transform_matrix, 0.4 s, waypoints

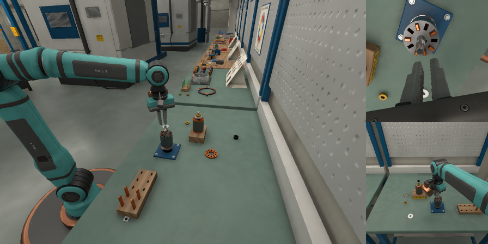R 451 287 161, -2 2 -100, -67 -74 0, 12. Camera 829 -254 555, -38 76 -52, 90 43 -3
matrix: 0.738 -0.674 -0.023 0.451 -0.673 -0.739 0.024 0.287 -0.033 -0.002 -0.999 0.161; gripper: 0.012

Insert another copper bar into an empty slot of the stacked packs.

matrix: 0.599 -0.801 -0.010 0.475 -0.800 -0.599 0.018 0.191 -0.021 -0.003 -1.000 0.184
